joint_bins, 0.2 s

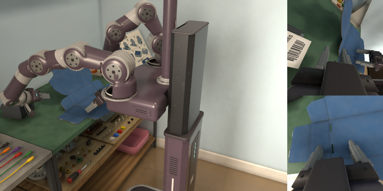R joints -37 26 83 78 33 -53 5, 394 -61 21, 73 1 -68, 1 -100 0, 79. L joints 11 79 13 47 -112 -76 69, 584 91 102, 7 -90 -42, -88 -25 41, 35. Torso joints 765. Base. Camera -429 987 731, 39 -81 -44, -90 -44 0

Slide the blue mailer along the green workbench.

128 128 128 128 128 128 128 214 117 135 126 126 148 125 146 114 128 128 128 128
